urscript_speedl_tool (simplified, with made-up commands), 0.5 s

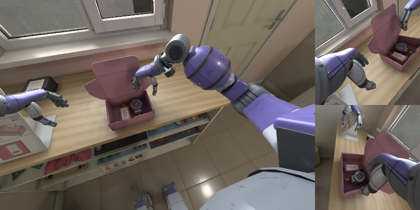R -54 367 344, -7 99 -8, -95 -4 29, 65, tips 15 7 125, 21 87 126, 4 86 126, -13 87 122. L -355 344 212, 15 99 1, 0 1 -100, 64, tips 15 -8 125, 21 -87 125, 4 -87 125, -12 -87 122. Base. Head -18 54. Camera 1389, 0 81 59, 100 0 0

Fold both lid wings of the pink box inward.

right: speedl(in_tool([-0.118, -0.099, -0.116, -0.18, 0.27, 1.11]), a=5)
right: rq_move(83)
right: set_thumb([0.000, 0.000, 0.000])
right: set_index([0.000, 0.000, 0.000])
right: set_middle([0.000, 0.000, 0.000])
right: set_ring([0.000, 0.000, 0.000])
left: speedl(in_tool([0.053, -0.101, -0.049, 0.02, 0.25, -0.21]), a=5)
left: rq_move(84)
left: set_thumb([0.000, 0.000, 0.000])
left: set_index([0.000, 0.000, 0.000])
left: set_middle([0.000, 0.000, 0.000])
left: set_ring([0.000, 0.000, 0.000])
set_base([0.000, 0.000, 0.000])
set_head([0.00, 0.00])
